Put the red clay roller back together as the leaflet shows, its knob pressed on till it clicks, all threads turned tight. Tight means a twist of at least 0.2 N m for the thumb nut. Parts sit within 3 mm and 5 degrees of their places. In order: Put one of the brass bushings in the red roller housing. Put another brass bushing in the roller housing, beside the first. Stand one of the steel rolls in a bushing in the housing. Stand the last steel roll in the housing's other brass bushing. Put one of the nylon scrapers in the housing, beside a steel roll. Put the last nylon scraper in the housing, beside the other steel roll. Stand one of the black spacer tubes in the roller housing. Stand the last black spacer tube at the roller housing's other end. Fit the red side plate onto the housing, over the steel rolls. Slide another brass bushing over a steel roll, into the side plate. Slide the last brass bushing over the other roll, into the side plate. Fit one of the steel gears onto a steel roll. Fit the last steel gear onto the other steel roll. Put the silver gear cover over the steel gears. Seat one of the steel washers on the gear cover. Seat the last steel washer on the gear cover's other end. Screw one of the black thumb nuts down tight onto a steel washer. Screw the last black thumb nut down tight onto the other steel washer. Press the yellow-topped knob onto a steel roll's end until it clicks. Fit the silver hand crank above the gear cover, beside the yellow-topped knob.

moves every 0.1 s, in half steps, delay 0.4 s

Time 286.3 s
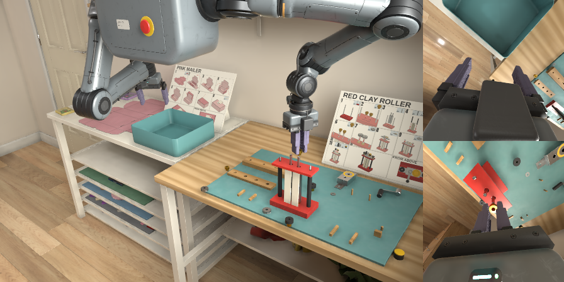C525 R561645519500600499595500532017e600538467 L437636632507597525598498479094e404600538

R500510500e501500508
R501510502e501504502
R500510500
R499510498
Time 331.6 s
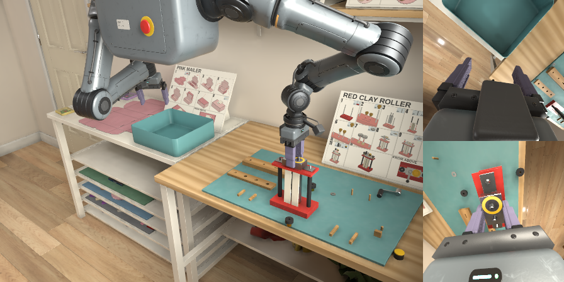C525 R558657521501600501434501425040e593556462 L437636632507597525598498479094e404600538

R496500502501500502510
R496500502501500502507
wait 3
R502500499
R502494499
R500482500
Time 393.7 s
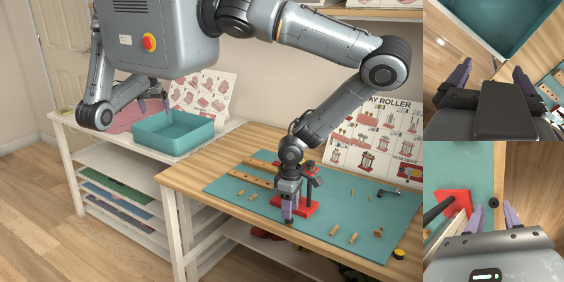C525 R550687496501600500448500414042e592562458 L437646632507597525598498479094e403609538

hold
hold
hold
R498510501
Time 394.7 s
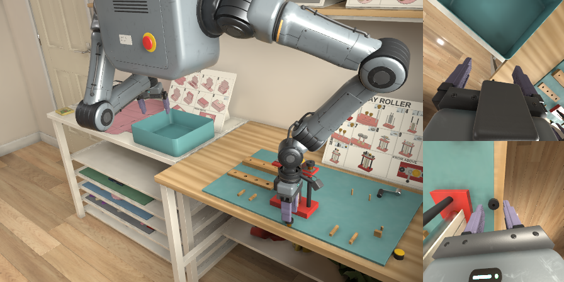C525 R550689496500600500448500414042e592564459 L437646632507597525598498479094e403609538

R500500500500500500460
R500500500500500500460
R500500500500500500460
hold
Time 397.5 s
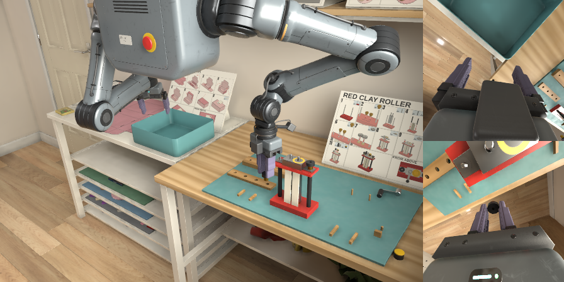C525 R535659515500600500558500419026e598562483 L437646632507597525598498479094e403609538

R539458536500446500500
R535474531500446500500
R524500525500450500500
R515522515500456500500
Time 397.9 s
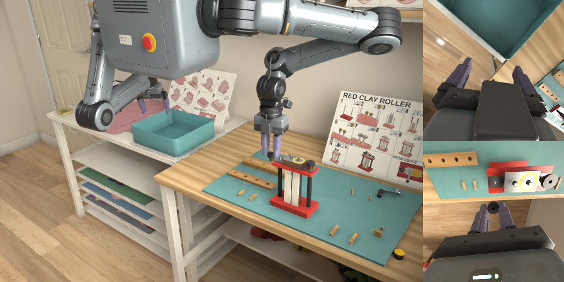C525 R541646524500600499586500449026e601551490 L437646632507597525598498479094e403609538

R505530507500468500500
R503528501500482500500
R500516500
R500504500
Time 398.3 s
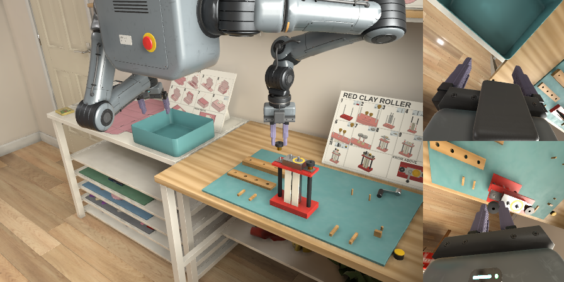C525 R548643530500600499599500486026e602545489 L437646632507597525598498479094e403609538

hold
hold
hold
hold
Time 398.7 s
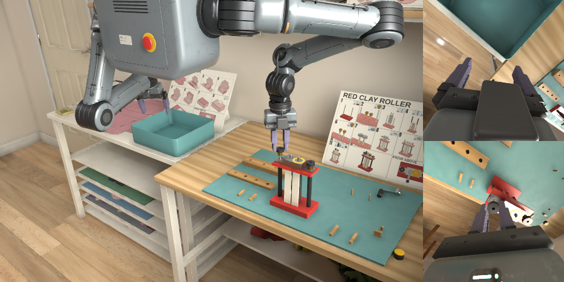C525 R548648530500600499600500498026e602548490 L437646632507597525598498479094e403609538

hold
R500502500
R503502501
R503504501501498502500
R501508502
R500510500
R498510501
R500510500
R500512500
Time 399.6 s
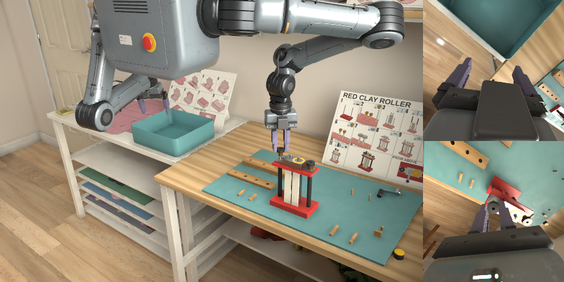C525 R549648530500600499600500498026e602548489 L437646632507597525598498479094e403609538

R500508500
R500504500
R500500500
hold
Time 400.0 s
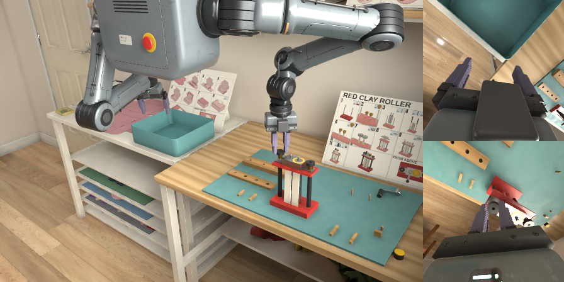C525 R549651530499600499600501498026e601549489 L437646632507597525598498479094e403609538

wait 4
R500500500500548500500
R500500500499594498500
R500500500499608498500
R500500500499608498500e499506498
R500500500499610498500
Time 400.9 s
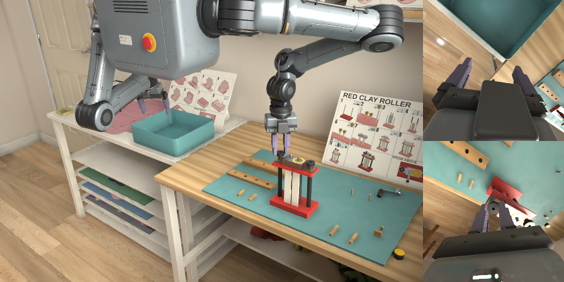C525 R549651530499600499600501498026e601550489 L437646632507597525598498479094e403609538

R500500500497610499500
R502500499497610499500
R502500499497610499500e500506496
R502500499497610499500
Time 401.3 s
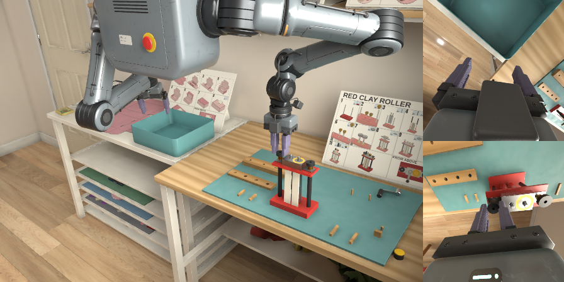C525 R549651530499600500571500430026e601552487 L437646632507597525598498479094e403609538

R502500499497610499500
R502500499499610498500e498506496
R502500499499610498500
R500500500497610499500
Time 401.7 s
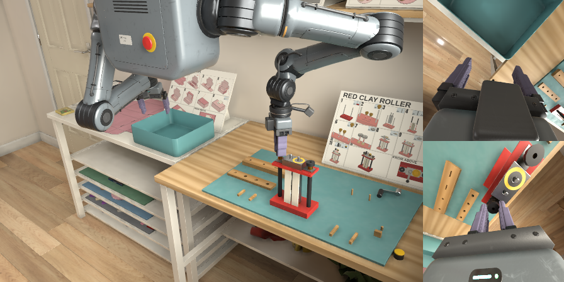C525 R549651530499600499496499400026e600554486 L437646632507597525598498479094e403609538

R500500500499610498500e502504495
R500500500500608500500
R500500500500610500510
R500500500500610500508
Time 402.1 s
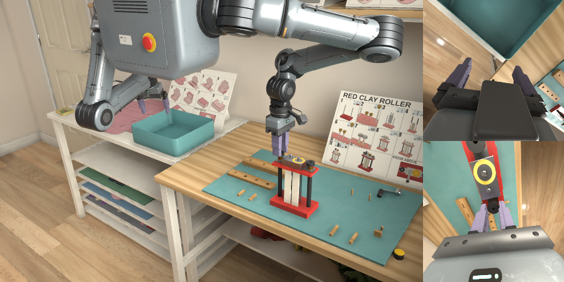C525 R549651530499600499423499436026e600556485 L437646632507597525598498479094e403609538

R500500500500602500500e500502496
R500500500500564500500
R500500500500514500500
R499500498500456500500
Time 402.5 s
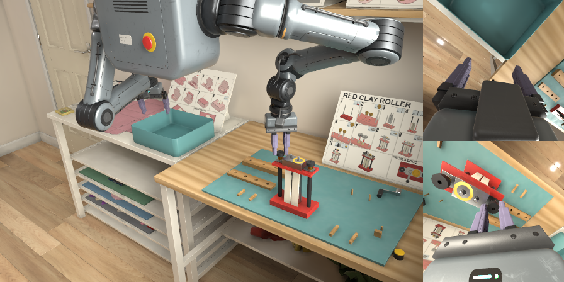C525 R549651530499600499401499514026e599557483 L437646632507597525598498479094e404609538

R500500500500410500500
R500500500500390500500
R500500500500388500500e504490509
R500500500501388502500
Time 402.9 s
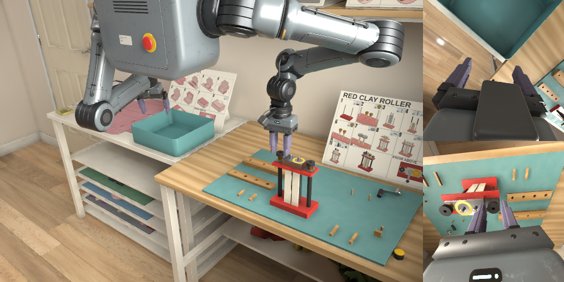C525 R549651530499600500418499557034e599558483 L437646632507597525598498479094e403610538

R500500500501386502500
R499500498500386500500e503494507
R500500500502388499500
R501500502503388501500e501488508
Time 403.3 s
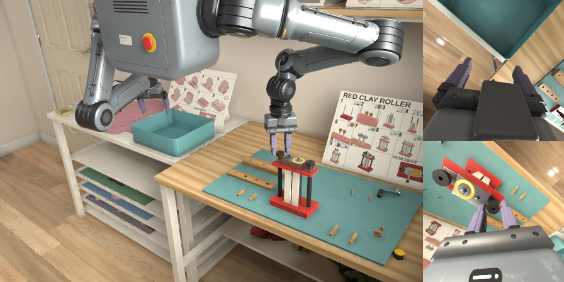C525 R549651530499600499401499486034e600557484 L437646632507597525598498479094e403609538

R499500498501386502500
R500500500500386500500
R500500500500388500500
R500500500503388501500e501490506
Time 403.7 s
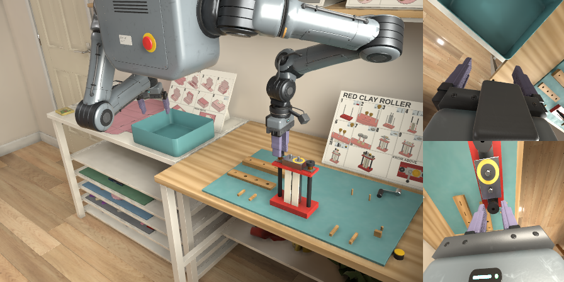C525 R549651530499600499446499416034e600555485 L437646632507597525598498479094e403610538

R500500500503388501500
R500500500500388500500
R500500500500388500500
R500500500501388502500e502488506
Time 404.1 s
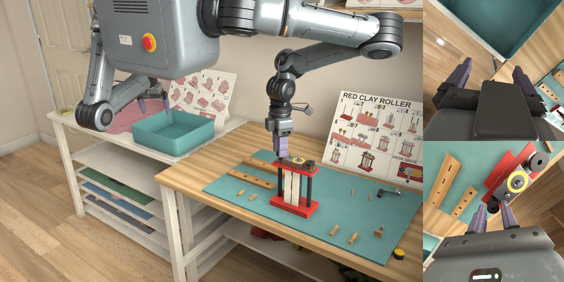C525 R549651530499600499529499404034e601553487 L437646632507597525598498479094e403609538

R499500498501386502500
R500500500502386499500
R500500500503388501500e499486509
R500500500501388502500
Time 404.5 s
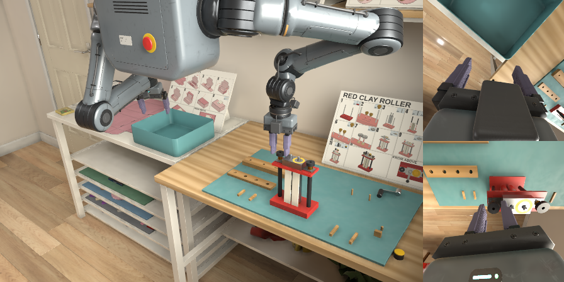C525 R549652530500600499591500458034e601552488 L437646632507597525598498479094e403610539

R503500501500394500466
R500500500500434500500
R500500500500478500500
hold
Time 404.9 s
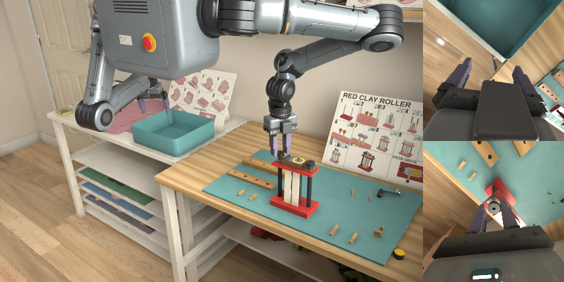C525 R548652530499600500591501542034e601549490 L437646632507597525598498479094e403609538

hold
hold
hold
hold
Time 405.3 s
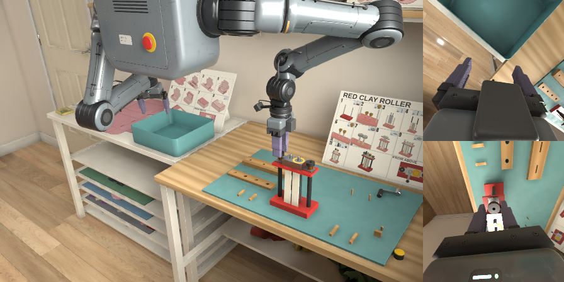C525 R549652530500600500559501581027e602548491 L437646632507597525598498479094e403609538

R499500498500548500500
R499500498500594500500
R499500498498612501500e499508492
R499500498498612501500
R499500498499612498500
R499500498499614498500
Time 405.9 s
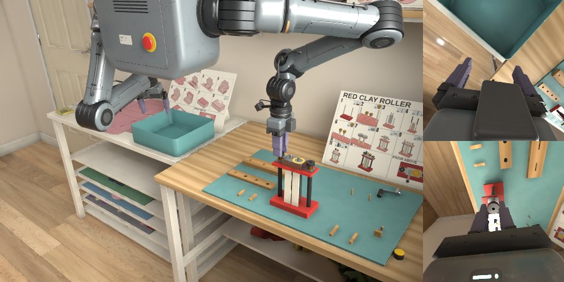C525 R549652530500600500570501571026e602548490 L437646632507597525598498479094e403609538

R499500498498614501500e497504499
R499500498498612501500
R499500498497612499500
R499500498497612499500
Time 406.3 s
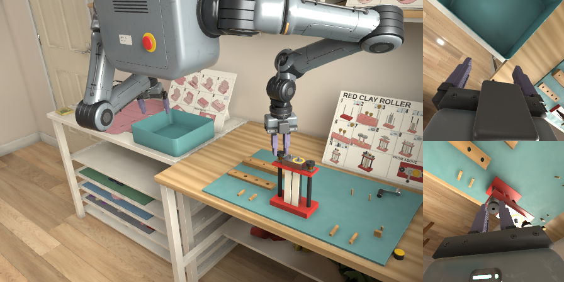C525 R549652530500600500600500495026e601551488 L437646632507597525598498479094e403609538

R499500498497614499500
R499500498497612499500e500508496
R499500498498612501500
R499500498498614501500e498504496
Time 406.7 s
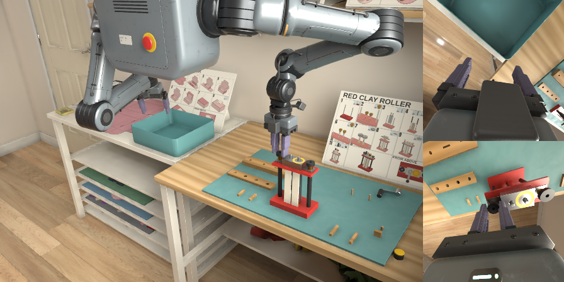C525 R549652530499600500562500421026e601552487 L437646632507597525598498479094e403609538

R499500498497614499500
R499500498497612499500
R499500498498612501500
R499500498498614501500e498504496
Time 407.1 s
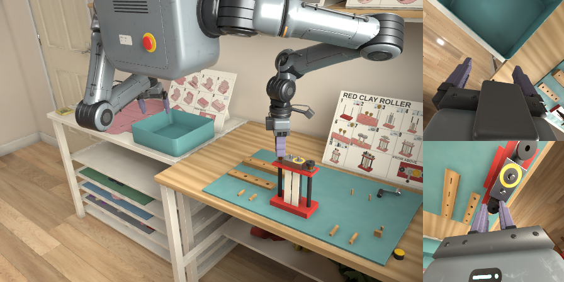C525 R549652530499600500481500402026e600555485 L437646632507597525598498479094e403609538

R499500498498614501500
R499500498498612501510
R499500498498612501508e498506496
R499500498498606501500
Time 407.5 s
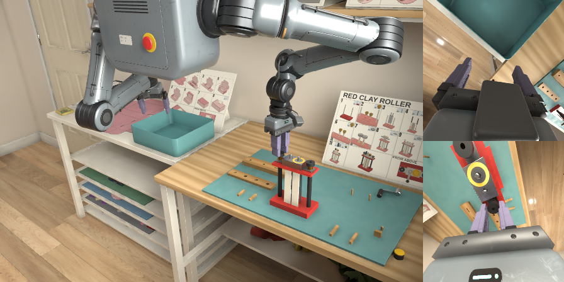C525 R549652530499600500413500450026e600556484 L437646632507597525598498479094e403609538

R499500498498566501500
R500498500500516500500
R501498502500456500500
R500500500500410500500e505490507
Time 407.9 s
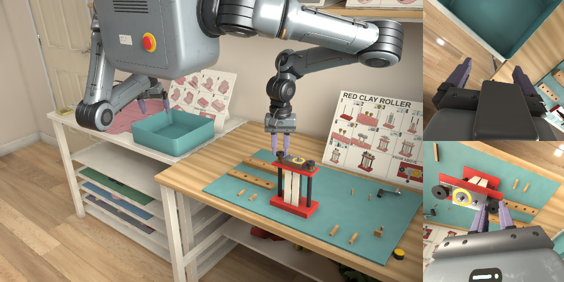C525 R549652530499600500406500533026e599558483 L437646632507597525598498479094e403609538

R500502500503390501500
R500500500503386501500
R500500500500388500500
R501500502500388500500e503490512
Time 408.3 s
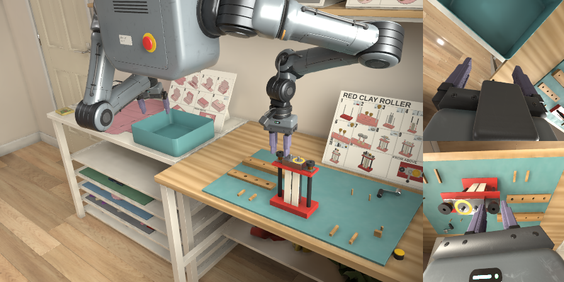C525 R548651530499600499411500546034e599558483 L437646632507597525598498479094e403610538

R500500500500388500500
R500500500501386502500
R500500500501386502500e502492506
R502500499502388499500
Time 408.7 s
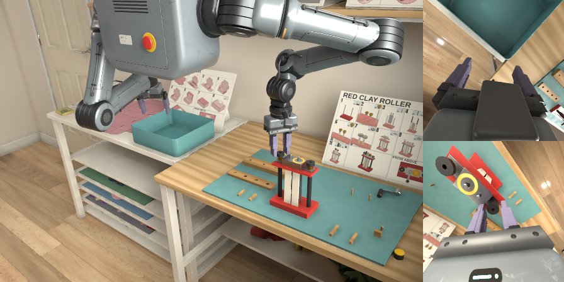C525 R548652530499600499406499465034e600557484 L437646632507597525598498479094e403609538

R500500500502388499500
R500500500501388502500e502486510
R500500500501388502500
R500500500500386500500
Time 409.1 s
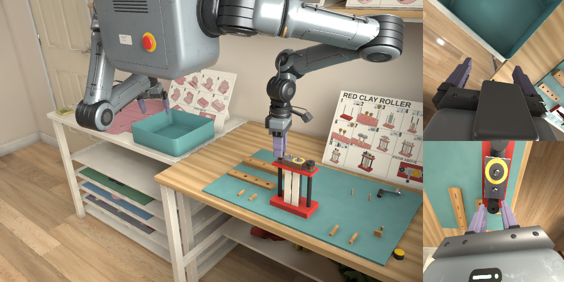C525 R549652530499600499466499406034e600555485 L437646632507597525598498479094e403609538

R497500499500386500500
R500500500501388502500
R502500499501388502500e502488506
R500500500503388501500
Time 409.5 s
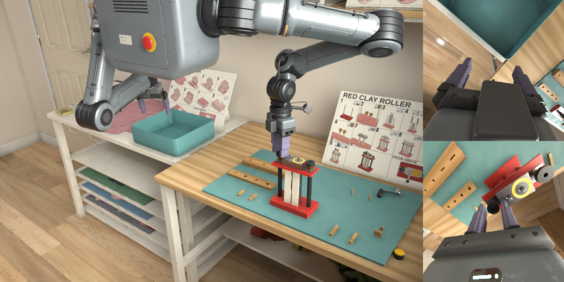C525 R549652530499600499548500412034e601552487 L437646632507597525598498479094e403609538

R498500501503388501500
R500500500500388500500e503488512
R500500500500386500500
R501500502501394502466
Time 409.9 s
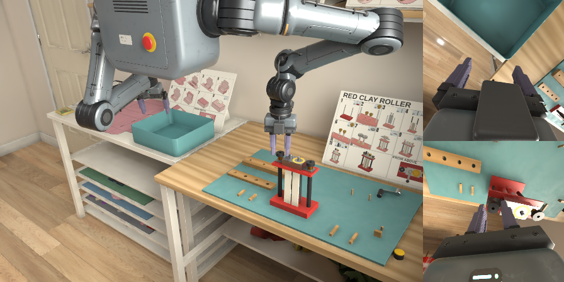C525 R549652530499600499598500479034e601551489 L437646632507597525598498479094e403609538

R500500500501436502500
R500500500500478500500
hold
hold
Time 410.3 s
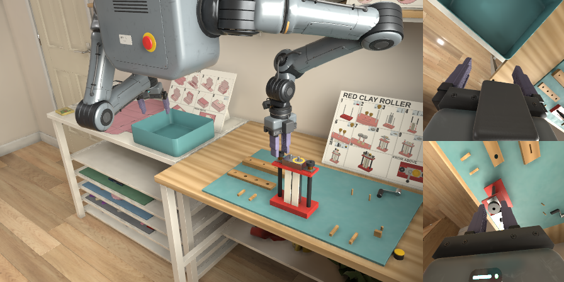C525 R548652530500600499580501560034e601549491 L437646632507597525598498479094e403609538

R499500498
hold
hold
R499500498500548500500e501500497
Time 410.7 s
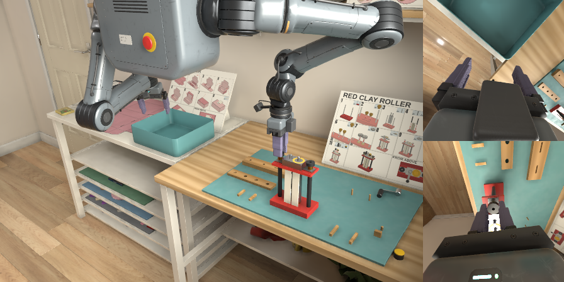C525 R549652530500600499559501581025e602548491 L437646632507597525598498479094e403609538

R499500498500596500500
R499500498498612501500
R499500498498612501500
R499500498497612499500e499508498
R499500498497612499500
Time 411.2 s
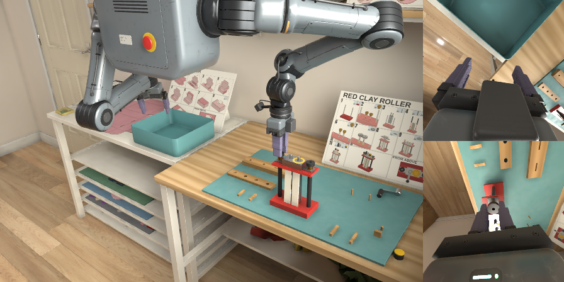C525 R549652530499600500570501571024e602548490 L437646632507597525598498479094e403609538

R499500498498612501500
R499500498500612500500e498504494
R499500498497614499500
R499500498497614499500
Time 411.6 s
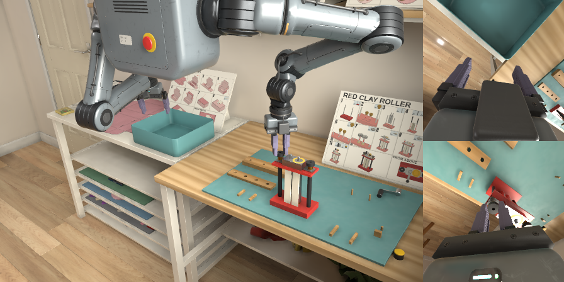C525 R549652530499600500600501494024e601551489 L437646632507597525598498479094e403609538

R499500498497612499500
R499500498498612501500
R499500498498614501500e498506494
R499500498497614499500
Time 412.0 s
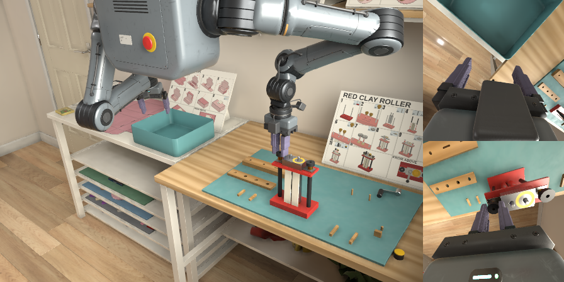C525 R549652530499600500561500421024e601552487 L437646632507597525598498479094e403609538

R499500498497612499500
R499500498497612499500
R499500498498614501500e497502499
R499500498498614501500
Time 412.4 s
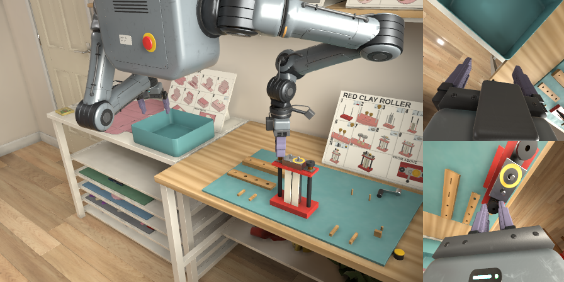C525 R549652530499600500480500402024e600554485 L437646632507597525598498479094e403609538

R499500498498612501500
R499500498498612501510
R499500498498612501500
R499500498498606501500e499502498
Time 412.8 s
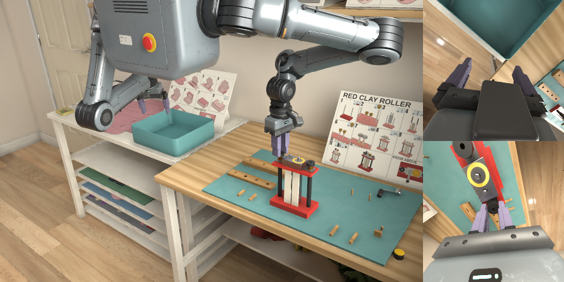C525 R549652530499600500413499451024e600556484 L437646632507597525598498479094e403609538

R499500498498566501500
R500498500500514500500
R501498502500456500500
R500500500500410500500
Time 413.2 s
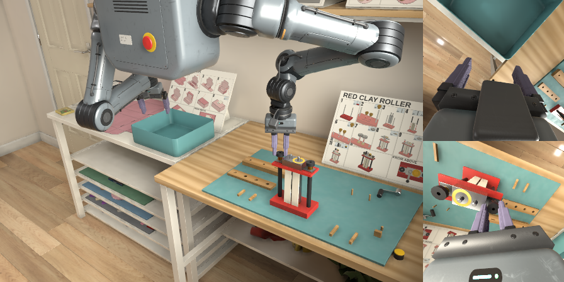C525 R549652530499600500406499533024e599558482 L437646632507597525598498479094e403609538

R500500500500390500500
R500500500501388502500e503490507
R500500500501388502500
R500500500502388499500
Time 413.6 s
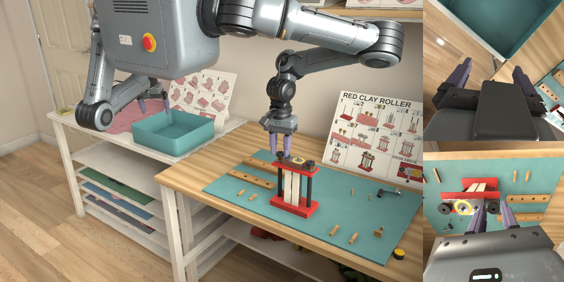C525 R549652530499600500411499546034e599558483 L437646632507597525598498479094e403609538

R500500500502388499500e501492508
R500500500500386500500
R501500502501386502500
R500502500501388502500e502490506
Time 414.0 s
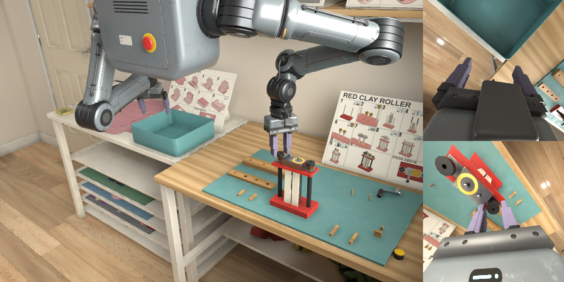C525 R549652530499600499406499465034e600556484 L437646632507597525598498479094e403610539

R500500500500388500500
R500500500502386499500
R500500500503388501500
R502500499501388502500e502488506
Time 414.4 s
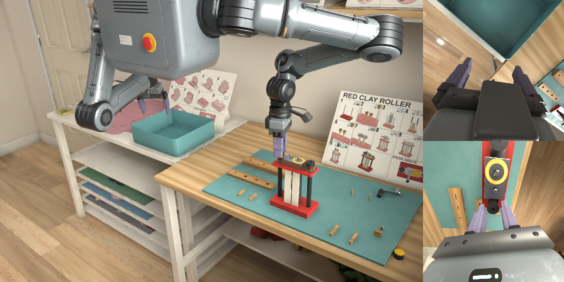C525 R548652530499600499466499406034e600555485 L437646632507597525598498479094e403610538

R500500500500386500500
R498500501500386500500
R499500498501388502500e502488506
R500500500501388502500
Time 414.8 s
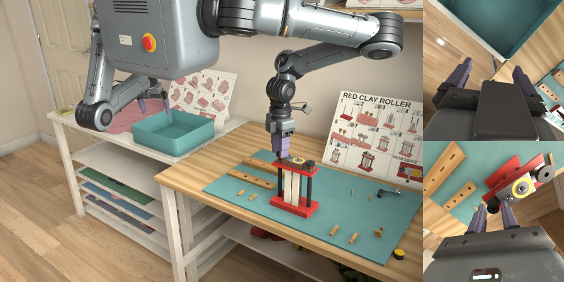C525 R548652530499600500548500412034e601553486 L437646632507597525598498479094e403610538

R500500500503388501500
R501500502503388501500
R502500499500386500500e503486512
R500500500500394500466
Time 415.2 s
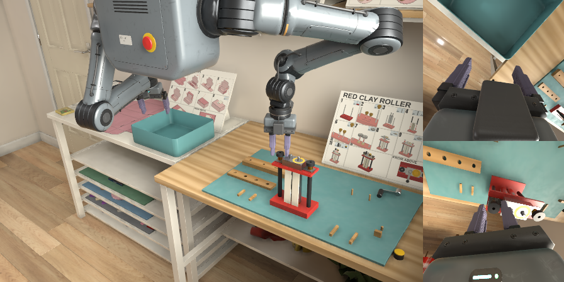C525 R548652530499600499598501479034e601551489 L437646632507597525598498479094e403609538

R500500500500434500500
R499500498
hold
hold
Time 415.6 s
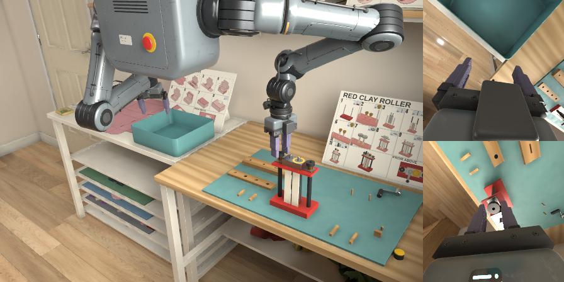C525 R549652530499600499580501560034e601549490 L437646632507597525598498479094e403609538

hold
hold
hold
R497500499500546500500
